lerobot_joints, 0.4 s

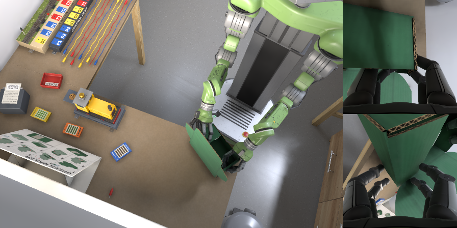R joints -10 -28 53 98 32 -90 -18, 551 -92 880, 70 22 -68, 33 75 58, 75, tips 18 -41 146, 18 50 146, -18 34 147, -18 -34 147. L joints -9 -28 66 77 26 -79 -73, 602 101 869, 72 -18 -67, 24 97 0, 3, tips 19 12 144, 18 -7 141, -18 -11 143, -18 8 142. Torso joints 617. Base. Camera 1020 27 2281, -33 -19 -92, -55 84 2
{"right_j1.pos": -9.9, "right_j2.pos": -28.4, "right_j3.pos": 52.9, "right_j4.pos": 97.9, "right_j5.pos": 32.0, "right_j6.pos": -89.9, "right_j7.pos": -18.1, "right_grip.pos": 60, "right_thumb_x.pos": 18.1, "right_thumb_y.pos": -41.5, "right_thumb_z.pos": 146.1, "right_index_x.pos": 18.4, "right_index_y.pos": 49.6, "right_index_z.pos": 146.0, "right_middle_x.pos": -18.4, "right_middle_y.pos": 34.0, "right_middle_z.pos": 146.5, "right_ring_x.pos": -18.4, "right_ring_y.pos": -33.7, "right_ring_z.pos": 146.5, "left_j1.pos": -8.7, "left_j2.pos": -27.9, "left_j3.pos": 65.7, "left_j4.pos": 76.6, "left_j5.pos": 26.5, "left_j6.pos": -79.0, "left_j7.pos": -72.5, "left_grip.pos": 2, "left_thumb_x.pos": 18.5, "left_thumb_y.pos": 12.2, "left_thumb_z.pos": 143.6, "left_index_x.pos": 18.4, "left_index_y.pos": -6.5, "left_index_z.pos": 141.4, "left_middle_x.pos": -18.4, "left_middle_y.pos": -10.7, "left_middle_z.pos": 143.1, "left_ring_x.pos": -18.4, "left_ring_y.pos": 8.1, "left_ring_z.pos": 142.1, "t1.pos": 617.0, "forward.pos": 0.0, "left.pos": 0.0, "turn_left.pos": 0.0}

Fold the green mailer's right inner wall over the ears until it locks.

{"right_j1.pos": -19.9, "right_j2.pos": -26.3, "right_j3.pos": 52.3, "right_j4.pos": 95.7, "right_j5.pos": 13.8, "right_j6.pos": -93.5, "right_j7.pos": -12.7, "right_grip.pos": 59, "right_thumb_x.pos": 18.2, "right_thumb_y.pos": -41.8, "right_thumb_z.pos": 146.2, "right_index_x.pos": 18.4, "right_index_y.pos": 48.4, "right_index_z.pos": 146.4, "right_middle_x.pos": -18.4, "right_middle_y.pos": 26.1, "right_middle_z.pos": 146.6, "right_ring_x.pos": -18.4, "right_ring_y.pos": -25.9, "right_ring_z.pos": 146.6, "left_j1.pos": -8.7, "left_j2.pos": -27.3, "left_j3.pos": 65.2, "left_j4.pos": 75.8, "left_j5.pos": 26.3, "left_j6.pos": -78.8, "left_j7.pos": -72.5, "left_grip.pos": 0, "left_thumb_x.pos": 18.3, "left_thumb_y.pos": -8.2, "left_thumb_z.pos": 132.0, "left_index_x.pos": 18.4, "left_index_y.pos": 18.5, "left_index_z.pos": 126.4, "left_middle_x.pos": -18.4, "left_middle_y.pos": 19.5, "left_middle_z.pos": 125.3, "left_ring_x.pos": -18.4, "left_ring_y.pos": -18.1, "left_ring_z.pos": 126.1, "t1.pos": 616.7, "forward.pos": 0.1, "left.pos": 0.0, "turn_left.pos": 0.0}
